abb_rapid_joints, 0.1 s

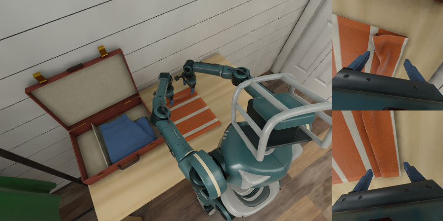R joints 89 7 -98 43 95 -83 -54, 616 -92 54, 1 0 -100, 100 0 1, 86. L joints 94 5 -113 44 -71 78 -54, 611 81 58, 0 0 -100, 100 0 0, 96. Torso joints 332. Base. Camera -42 360 1006, 51 -20 -84, -49 -87 -9
T_ROB_R: MoveAbsJ [88.6,7.2,-98.4,43.0,94.9,-82.9,-54.2], vmax, fine, tool0;
T_ROB_R: g_MoveTo 86.4;
T_ROB_L: MoveAbsJ [94.4,5.1,-112.9,43.9,-70.5,77.7,-54.1], vmax, fine, tool0;
T_ROB_L: g_MoveTo 96.1;
Set_torso [331.8];
Set_base [0.0,0.0,0.0];

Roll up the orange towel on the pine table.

T_ROB_R: MoveAbsJ [88.6,7.1,-98.4,42.8,94.8,-82.9,-54.4], vmax, fine, tool0;
T_ROB_L: MoveAbsJ [94.5,5.2,-113.0,44.2,-70.7,77.5,-53.8], vmax, fine, tool0;
